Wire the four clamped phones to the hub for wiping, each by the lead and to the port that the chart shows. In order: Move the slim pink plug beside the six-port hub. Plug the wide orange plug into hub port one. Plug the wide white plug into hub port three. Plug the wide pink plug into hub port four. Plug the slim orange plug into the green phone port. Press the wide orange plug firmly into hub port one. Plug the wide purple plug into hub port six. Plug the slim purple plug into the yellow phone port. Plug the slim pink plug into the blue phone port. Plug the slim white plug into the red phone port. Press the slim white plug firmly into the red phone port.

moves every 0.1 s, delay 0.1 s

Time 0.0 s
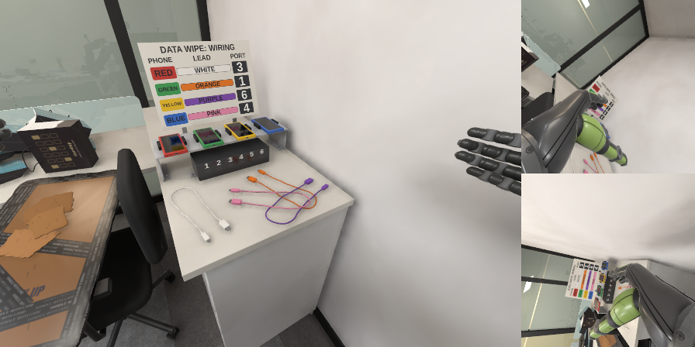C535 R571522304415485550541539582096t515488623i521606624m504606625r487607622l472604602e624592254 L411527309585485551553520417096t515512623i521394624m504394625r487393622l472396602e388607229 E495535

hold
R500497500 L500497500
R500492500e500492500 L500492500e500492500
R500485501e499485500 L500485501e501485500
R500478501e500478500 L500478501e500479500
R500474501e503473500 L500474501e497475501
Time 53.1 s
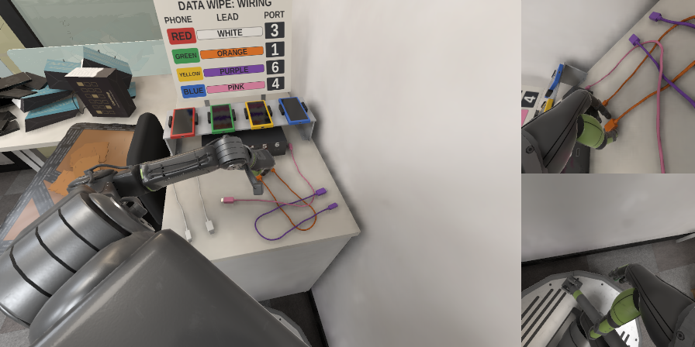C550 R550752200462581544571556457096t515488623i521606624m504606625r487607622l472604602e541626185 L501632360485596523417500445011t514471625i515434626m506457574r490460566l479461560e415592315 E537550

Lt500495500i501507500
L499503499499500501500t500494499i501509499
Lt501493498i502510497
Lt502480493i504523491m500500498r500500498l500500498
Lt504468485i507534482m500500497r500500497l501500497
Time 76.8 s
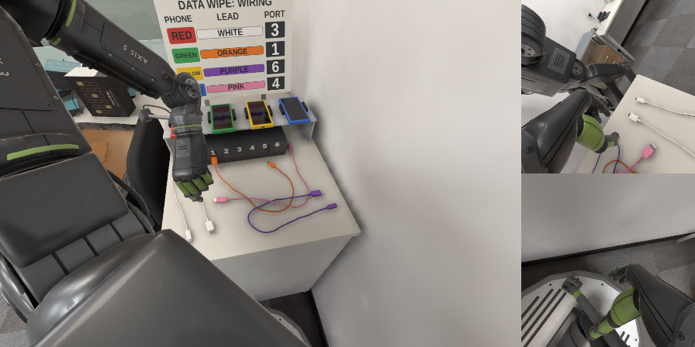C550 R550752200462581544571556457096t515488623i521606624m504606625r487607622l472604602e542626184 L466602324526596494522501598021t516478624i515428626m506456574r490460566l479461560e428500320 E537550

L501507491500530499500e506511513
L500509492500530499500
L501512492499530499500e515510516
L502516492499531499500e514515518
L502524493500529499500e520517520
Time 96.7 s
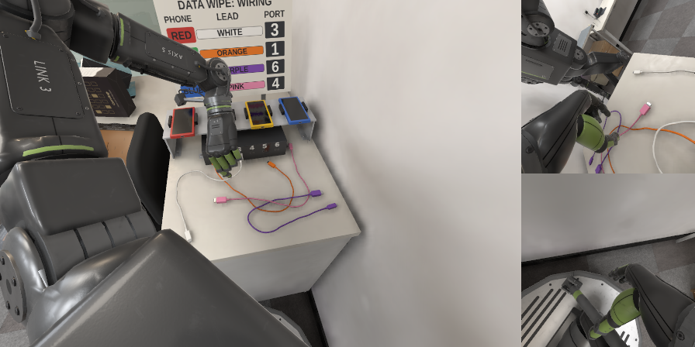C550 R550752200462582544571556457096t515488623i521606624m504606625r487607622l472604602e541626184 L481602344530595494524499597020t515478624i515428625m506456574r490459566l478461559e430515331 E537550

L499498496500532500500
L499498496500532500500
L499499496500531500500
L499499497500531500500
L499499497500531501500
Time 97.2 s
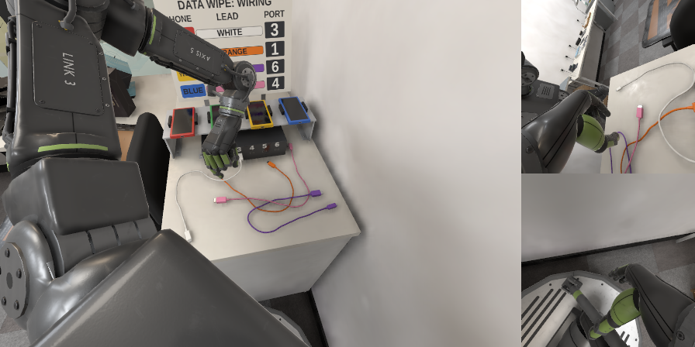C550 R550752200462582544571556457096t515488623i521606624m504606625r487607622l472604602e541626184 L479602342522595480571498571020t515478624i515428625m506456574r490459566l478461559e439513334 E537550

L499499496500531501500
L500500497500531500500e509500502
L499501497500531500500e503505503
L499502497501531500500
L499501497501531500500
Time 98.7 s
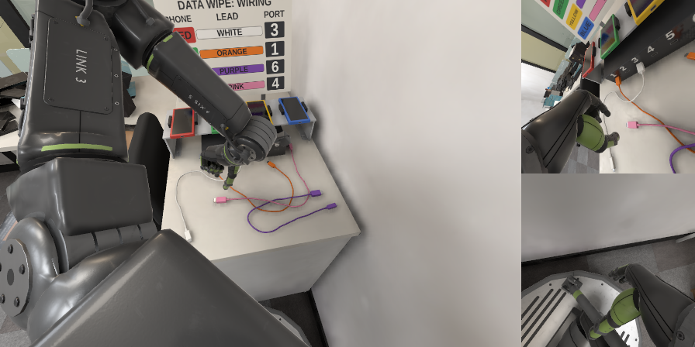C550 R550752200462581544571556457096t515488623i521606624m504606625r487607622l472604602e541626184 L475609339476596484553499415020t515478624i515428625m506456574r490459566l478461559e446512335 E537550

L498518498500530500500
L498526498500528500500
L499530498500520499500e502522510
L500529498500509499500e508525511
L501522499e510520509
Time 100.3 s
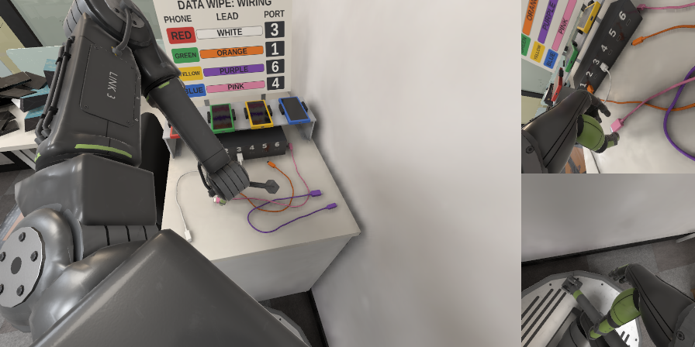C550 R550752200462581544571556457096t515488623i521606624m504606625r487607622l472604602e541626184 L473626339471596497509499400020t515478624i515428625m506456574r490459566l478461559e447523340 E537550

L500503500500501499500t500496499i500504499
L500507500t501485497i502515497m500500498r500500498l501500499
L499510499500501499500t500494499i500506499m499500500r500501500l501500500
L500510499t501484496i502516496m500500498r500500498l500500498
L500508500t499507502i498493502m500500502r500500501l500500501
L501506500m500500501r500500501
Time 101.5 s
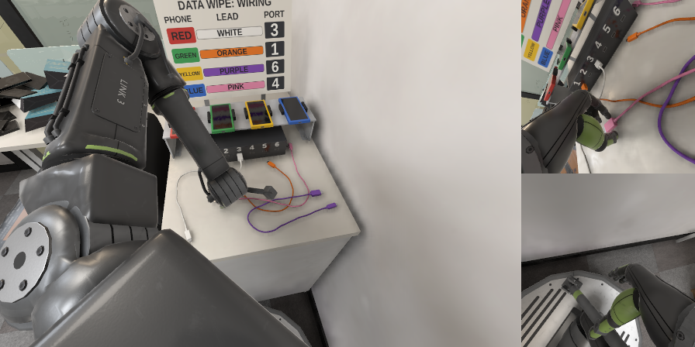C550 R550752200462581544571556457096t515488623i521606624m504606625r487607622l472604602e540626184 L473631339472596497507499400015t514475625i515434625m506456574r490460566l479461560e448527342 E537550

Lt501493500i500502501
Lt500494500i500503501
Lt500495500i500504500
Lt500494500i501505500
Lt501494498i501507498
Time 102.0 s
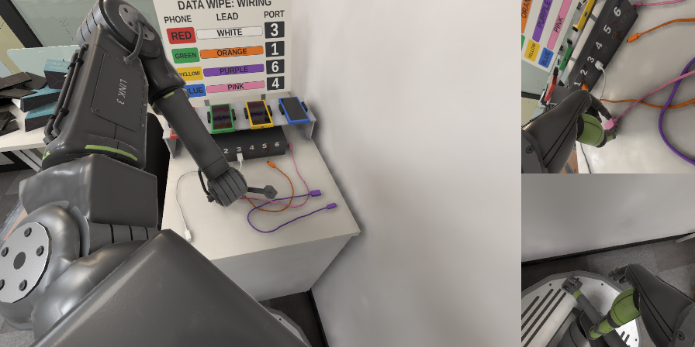C550 R550752200462581544571556457096t515488623i521606624m504606625r487607622l472604602e540626184 L473631339472596498507500400006t515468625i515437626m506456574r490460566l479461560e448527342 E537550

Lt502481493i503520493m500500498r500500498l500500498
Lt504469485i506531485m500500497r500500497
Lt504466483i507535482m500500497l501500497
L500503498i507536482m500500497r500500497l501499497
Lt504468484i507535482m500500497r500500497
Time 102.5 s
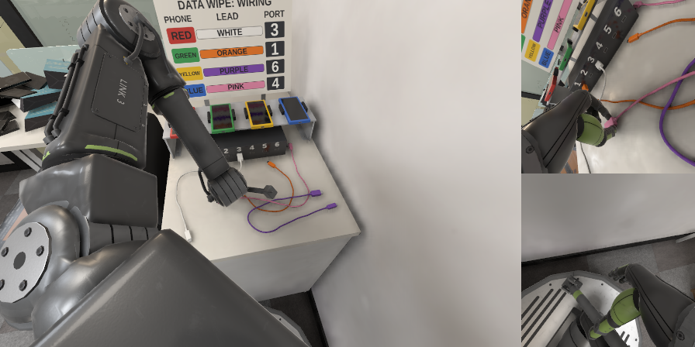C550 R550752200462581544571556457096t515488623i521606624m504606625r487607622l472604602e541626184 L473631339472596498507500400002t515464624i515438625m506456571r490460563l479461557e448527342 E537550

Lm500500497l500500498
Lm500500497r500500497l500500498
hold
L500502498t504469485i507534483m500500497r500499497l500499498
L500499498t503472487i506532485m500500497l500499498
L500493498t503473488i506531486r500499498l500499498
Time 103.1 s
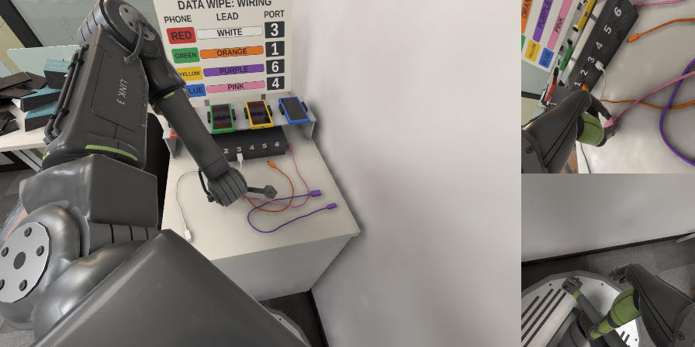C550 R550752200462581544571556457096t515488623i521606624m504606625r487607622l472604602e540626184 L473631339472596498507500400002t515464624i515438625m506456567r490460559l479460554e448527342 E537550

L501483499t503476490i505527488m500500497l500499498
L502474501500498500500t502484494i503519493r500499498
L504471502500490501500t501490497i502514496m500499498
L506473504500481501500r499499499
L508480505500475501500t501488496i502515495r499498499
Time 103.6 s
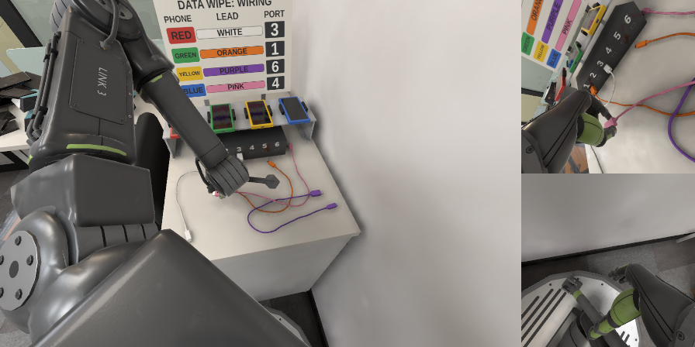C550 R550752200462581544571556457096t515488623i521606624m504606625r487607622l472604602e541626184 L474622339473596495513499401003t515465624i516438625m506456563r490458556l478458551e444520339 E537550

L507486504500472501500t502484495i503517494
L506490504500470501500t502486495i502515495
L506492504500469500500t502488496i502513496
L506494504500470500500t502486495i502515495e507504503
L505495504500470501500t502483494i503518494e505506504
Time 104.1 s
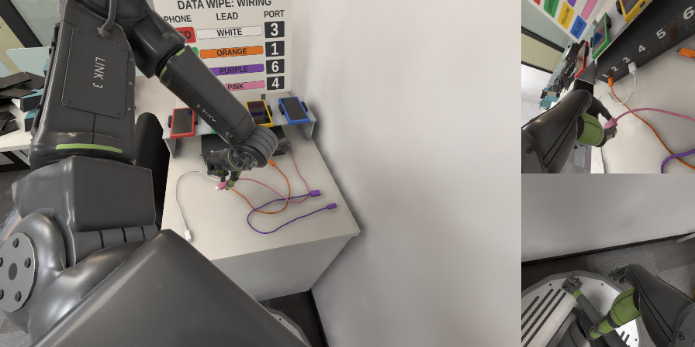C550 R550752200462581544571556457096t515488623i521606624m504606625r487607622l472604602e540626184 L477614341479596482562499421004t515466624i515438625m506455562r490457555l478458551e449516338 E537550

L505496504500470501500t503480493i504520492
L505497504500470500500t502482494i503518493
L505497504500470500500t502488497i501512496
L505497504500470500500t502486495i500515495
L505498504499470500500t503482494i502517494
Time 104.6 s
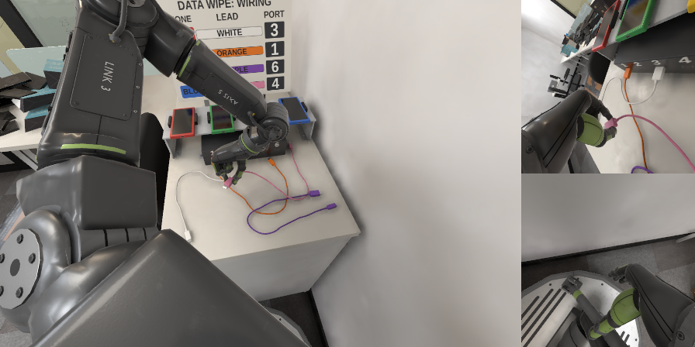C550 R550752200462581544571556457096t515488623i521606624m504606625r487607622l472604602e541626184 L481612344494596473596499473005t515467624i516439625m506455562r490457555l478458551e452519340 E537550

L504499503499470500500t503484495i502515495
L504499503500470500500t503488496i502512496
L504499504500470500500t503485495i503514495e493509502
L504500504500470500500t502488496i502512496e491510502
L504500503500470500500e490508501
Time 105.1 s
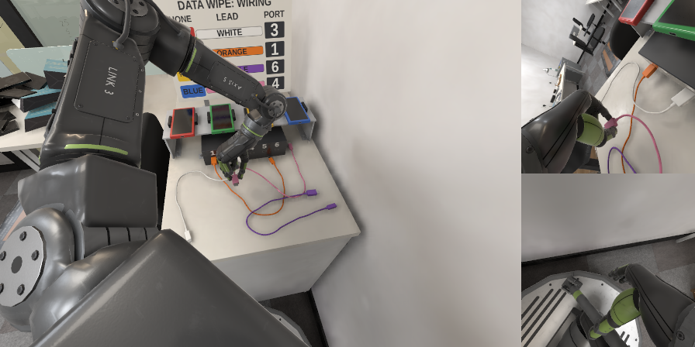C550 R550752200462582544571556457096t515488623i521606624m504606625r487607622l472604602e541626184 L483612346508596473597498524004t515466624i516439625m506455562r490457555l478458551e450522341 E537550

L505499503500470500500e489507500
L505500503500470500500
L505501503500470500500
L504501503500470500500e489501498
L504501503500470500500e489496496
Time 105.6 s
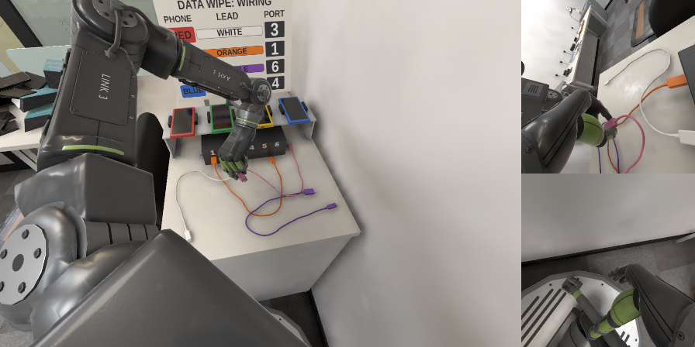C550 R550752200462581544571556457096t515488623i521606624m504606625r487607622l472604602e541626184 L486613348523596483564499577005t515467624i516439625m506455562r490457555l478458551e443526340 E537550

L505500504501470500500
L505501504501470500500
L505501503500470499500
L505501503500470499500
L505502504500470500500
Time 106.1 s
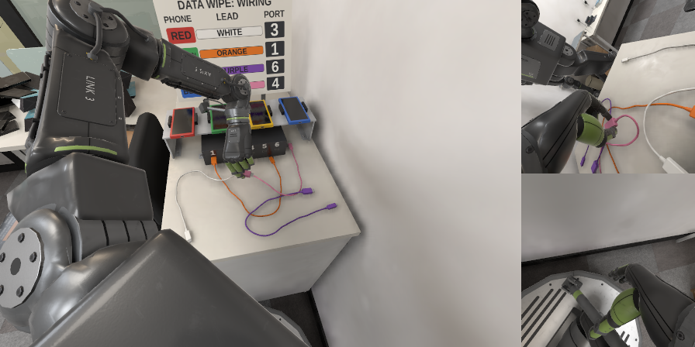C550 R550752200462581544571556457096t515488623i521606624m504606625r487607622l472604602e541626184 L489614351529596497517498598005t515467624i516439625m506455562r490457555l478458551e436526338 E537550

L506502505501470500500
L506502504501470500500
L505502505501470500500
L505502505500470500500t502485495i502514495
L505502506500470500500t502482494i503517494e480504490
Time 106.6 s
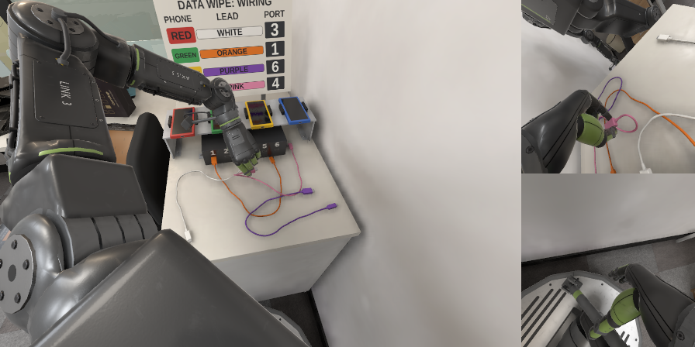C550 R550752200462581544571556457096t515488623i521606624m504606625r487607622l472604602e541626184 L491616355526596514461497592005t515467624i516439625m506455562r490457555l478458551e426527334 E537550

L506503506501470500500t502487496i502512496e482502490
L506504507501470500500t502486496i502513496e489497492
L505504507501470500500t502483495i502516495e495492494
L505503508501470500500t502481493i503518493
L506504509501470500500t503479492i504521492
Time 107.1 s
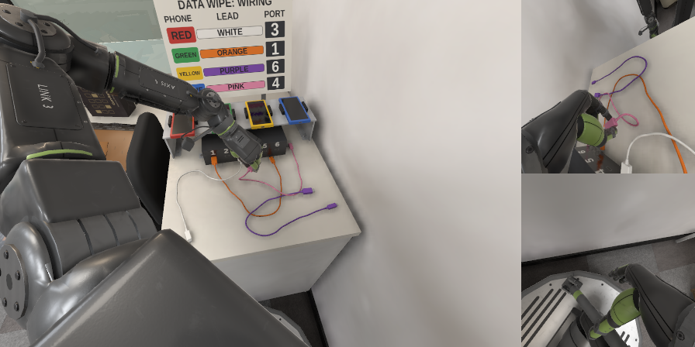C550 R550752200462581544571556457096t515488623i521606624m504606625r487607622l472604602e541625184 L494618359515595526417498556004t516466624i515439625m506455562r490457555l478458551e420526330 E537550

L506505511501470500500t502481493i503519493
L505506512500470500500t502479492i503521491
L504506513500470500500t503477491i503524490
L503506515501472501500t503474489i505526488
L502506517501480501500t503477491i504523491
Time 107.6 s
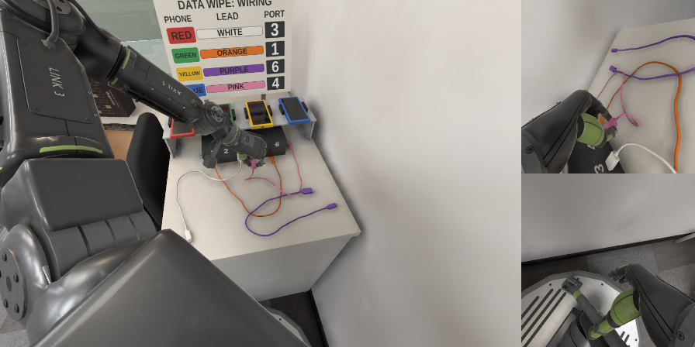C550 R550752200462582544571556457096t515488623i521606624m504606625r487607622l472604602e541626184 L495621366499595530400498503004t516466624i516439625m506455562r490457555l478458551e429517332 E537550

L501506517501489500500t503474489i503526488
L500503511501495500500t503478491i502523490
Lt504486495i497516494
Lt506489497i498512496
hold
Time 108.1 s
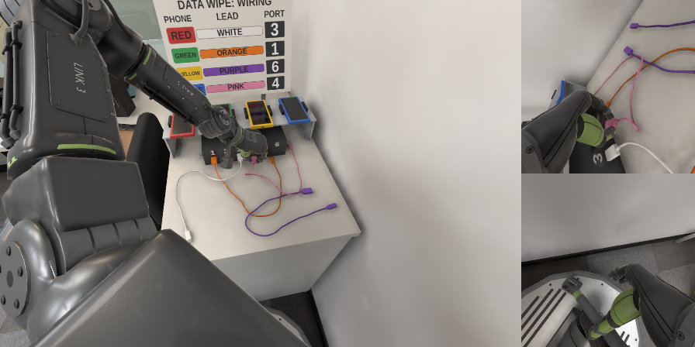C550 R550752200462582544571556457096t515488623i521606624m504606625r487607622l472604602e541626184 L495624372492595530402497481004t514466624i518439625m506455562r490457555l478458551e436516334 E537550

hold
Lt502487496
L501499499
hold
hold
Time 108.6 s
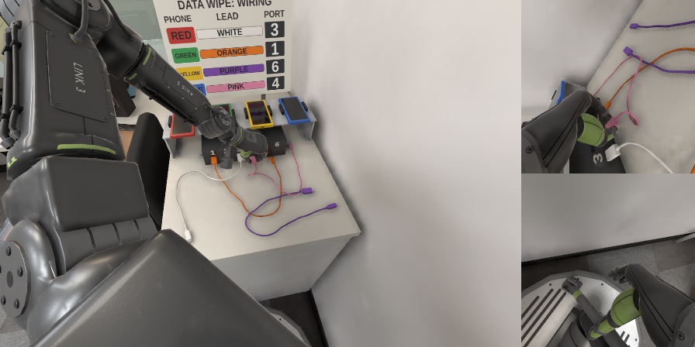C550 R550752200462582544571556457096t515488623i521606624m504606625r487607622l472604602e541626184 L495624372492595530402497482005t518467624i516439625m506455562r490457555l478458551e436516334 E537550

L501498501501504500500t500488496
L501497504501507500500
L500497506501507500500
L499498505501505501500
L500498503
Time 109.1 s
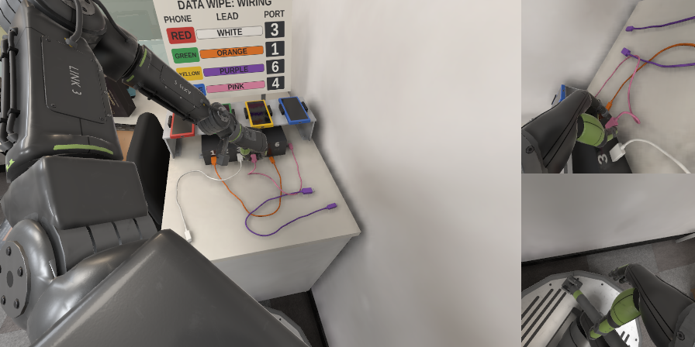C550 R550752200462582544571556457096t515488623i521606624m504606625r487607622l472604602e541626184 L495623374494595532401497490005t517467624i516439625m506455562r490457555l478458551e433518334 E537550

L501498501501501500500
hold
L501499499
hold
L501500499501499500500
L501500500501498500500t500488496
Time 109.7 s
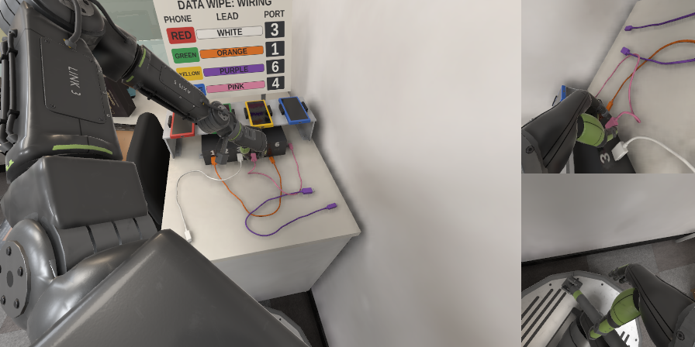C550 R550752200462582544571556457096t515488623i521606624m504606625r487607622l472604602e541626184 L495623375495594533400497492005t517467624i516439625m506455562r490457555l478458551e433519334 E537550

L501501500501498500500
hold
L500500501
L500500501
L501501501
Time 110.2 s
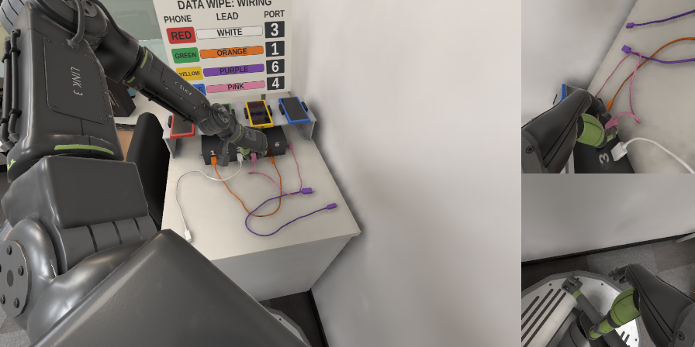C550 R550752200462582544571556457096t515488623i521606624m504606625r487607622l472604602e541626184 L495624376494594534401498489005t516467624i516439625m506455562r490457555l478458551e433519335 E537550

hold
L501499499
Lt499485495i502515495
hold
hold
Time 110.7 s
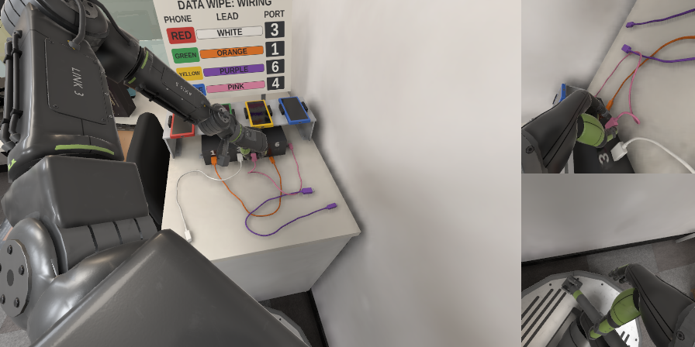C550 R550752200462581544571556457096t515488623i521606624m504606625r487607622l472604602e541626184 L495624376494594534401498489005t516467624i516439625m506455562r490457555l478458551e434519335 E537550

hold
hold
L500499500t501486496i502514495
L500499499t501488497i502512496
L501499498
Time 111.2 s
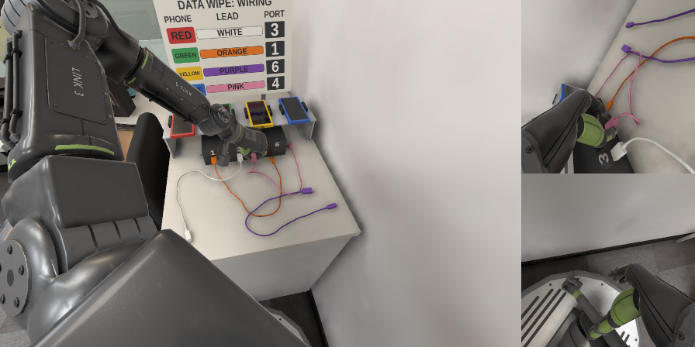C550 R550752200462581544571556457096t515488623i521606624m504606625r487607622l472604602e541626184 L495624376494594534401497489005t515466624i515439625m506455562r490457555l478458551e433519335 E537550

L501498497
L500497497t501487496
L500497498
L500497499
L500497499
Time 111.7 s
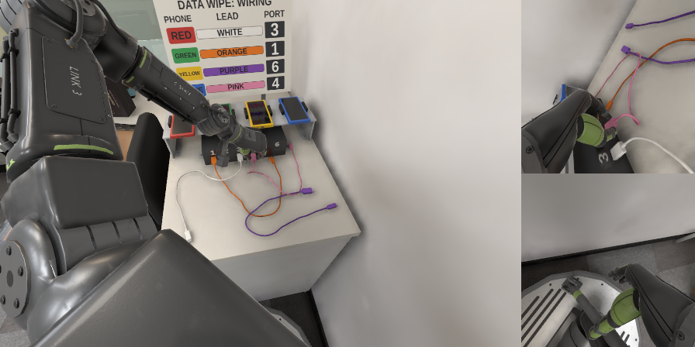C550 R550752200462582544571556457096t515488623i521606624m504606625r487607622l472604602e541626184 L495623375494594534401498489005t515467625i516439625m506455562r490457555l478458551e433518334 E537550

hold
hold
hold
L501499500500498500500
L502500500499494500500
L502500499499493500500
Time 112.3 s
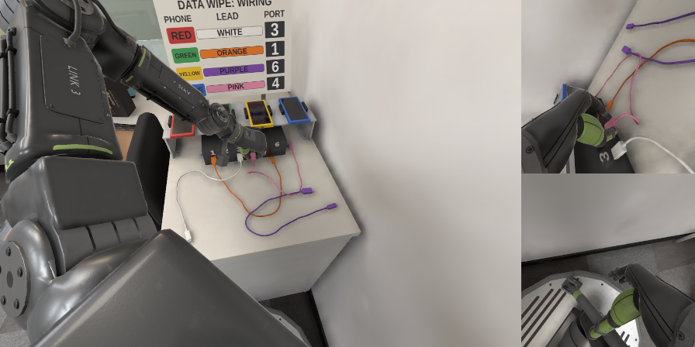C550 R550752200462582544571556457096t515488623i521606624m504606625r487607622l472604602e541626184 L495623375494594534401498488005t515467625i516439625m506455562r490457555l478458551e433518334 E537550

L502500499500494500500
L501500499500496500500
L500500500
L500500501
L501500501
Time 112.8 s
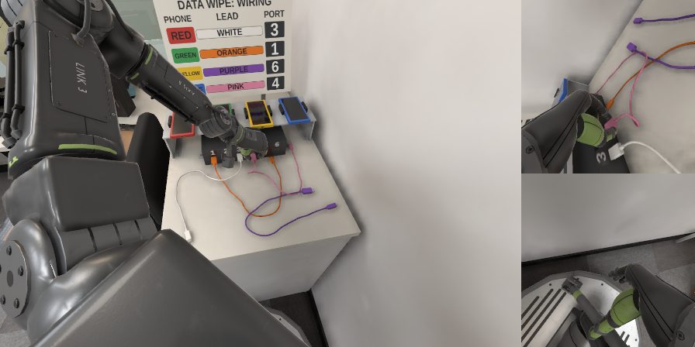C550 R550752200462582544571556457096t515488623i521606624m504606625r487607622l472604602e541626184 L495623375491594532402498479005t515467625i516439625m506455562r490457555l478458551e436516335 E537550

L501500501
hold
L501500500
L501501501
hold
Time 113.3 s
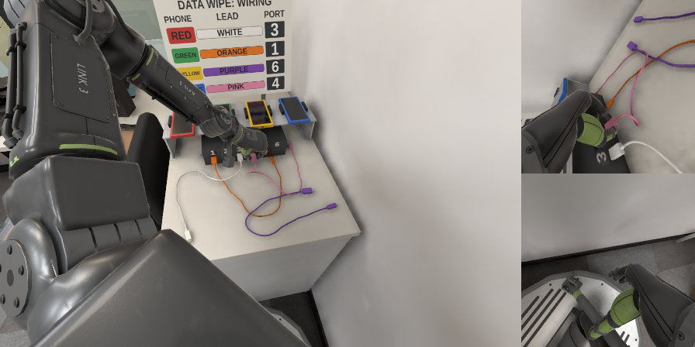C550 R550752200462581544571556457096t515488623i521606624m504606625r487607622l472604602e541626184 L495624376491594532402498479005t515467625i516439625m506455562r490457555l478458551e437517335 E537550

L500500502
L500499500t502485495i502514495
L501498499
hold
hold
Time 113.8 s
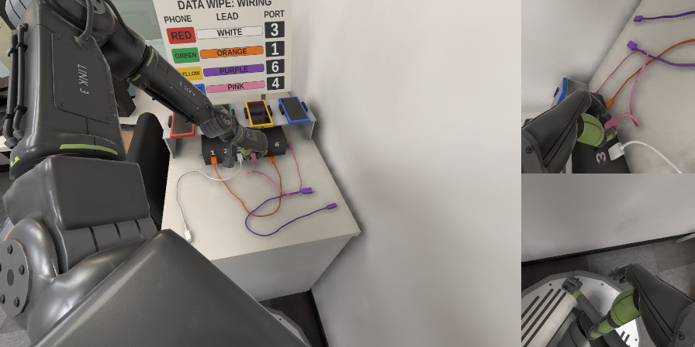C550 R550752200462581544571556457096t515488623i521606624m504606625r487607622l472604602e541626184 L495624376491594533402498479004t515466624i515439625m506455562r490457555l478458551e437517335 E537550

hold
hold
L500499500t502484495i503515495
L499499500i503516494
Lt502483494
L499499500
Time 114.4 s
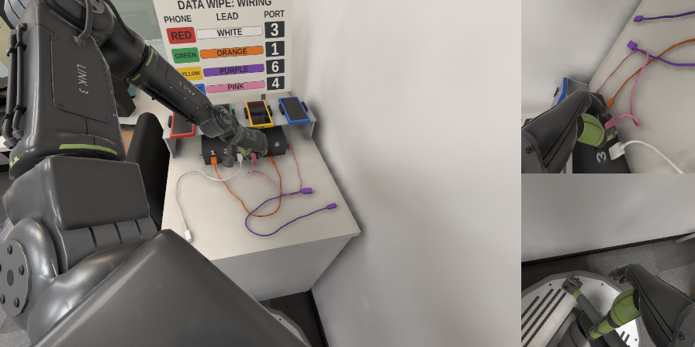C550 R550752200462581544571556457096t515488623i521606624m504606625r487607622l472604602e541626184 L495624376491594532402498479004t516466624i516439625m506455562r490457555l478458551e436517335 E537550

hold
L500499501
L500499502t502480493i503520493
Lt502477491i503523491
L499500502t503473489i504527488
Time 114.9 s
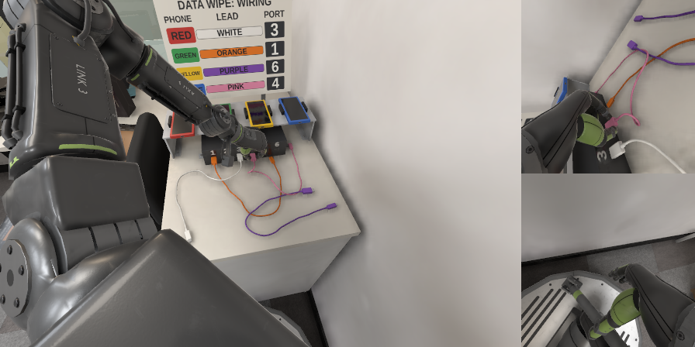C550 R550752200462581544571556457096t515488623i521606624m504606625r487607622l472604602e541626184 L494624376491594532402498480004t516466624i516439625m506455562r490457555l478458551e436517335 E537550

Lt503470487i505530486
L499500503t504467484i507532483
Lt504466483i507534482
L500499503
L499499504
